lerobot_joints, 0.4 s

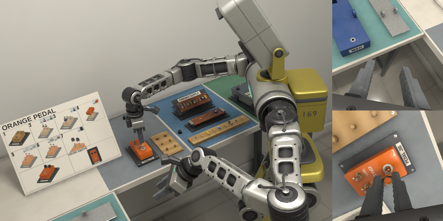R joints 82 16 -81 64 -100 93 -148, 551 -90 101, 0 -1 -100, -25 97 -1, 15. L joints 83 84 -90 137 -136 55 60, 438 277 162, 73 -10 -68, -14 -99 0, 39. Torso joints 431. Base. Camera 255 1098 982, 12 -84 -53, -99 -6 -14
{"right_j1.pos": 82.0, "right_j2.pos": 16.1, "right_j3.pos": -80.6, "right_j4.pos": 63.8, "right_j5.pos": -100.3, "right_j6.pos": 93.1, "right_j7.pos": -147.9, "right_grip.pos": 14, "left_j1.pos": 82.5, "left_j2.pos": 84.4, "left_j3.pos": -90.2, "left_j4.pos": 137.5, "left_j5.pos": -135.8, "left_j6.pos": 55.3, "left_j7.pos": 59.8, "left_grip.pos": 36, "t1.pos": 431.2, "forward.pos": 0.0, "left.pos": 0.0, "turn_left.pos": 0.0}

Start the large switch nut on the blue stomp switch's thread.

{"right_j1.pos": 81.5, "right_j2.pos": 16.0, "right_j3.pos": -80.8, "right_j4.pos": 63.6, "right_j5.pos": -100.6, "right_j6.pos": 92.5, "right_j7.pos": -147.9, "right_grip.pos": 9, "left_j1.pos": 82.5, "left_j2.pos": 84.4, "left_j3.pos": -90.2, "left_j4.pos": 137.5, "left_j5.pos": -135.8, "left_j6.pos": 55.3, "left_j7.pos": 59.8, "left_grip.pos": 36, "t1.pos": 431.2, "forward.pos": 0.0, "left.pos": 0.0, "turn_left.pos": 0.0}
